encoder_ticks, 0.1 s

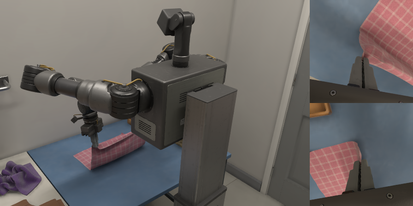R joints 90 21 -111 117 -67 -4 93, 401 -133 948, -10 5 -99, -99 -3 10, 2. L joints 95 28 -117 123 -63 -3 23, 391 182 959, -11 -7 -99, 38 -93 2, 2. Torso joints 837. Base. Camera -690 844 1755, 65 -63 -41, -68 -73 4
3071,2285,782,3377,1282,2004,3101,2,3125,2369,720,3442,1334,2015,2310,2,837,0,0,2048

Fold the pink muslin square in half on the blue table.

3078,2286,784,3371,1281,2014,3095,2,3127,2373,727,3440,1326,2017,2410,0,839,0,0,2048
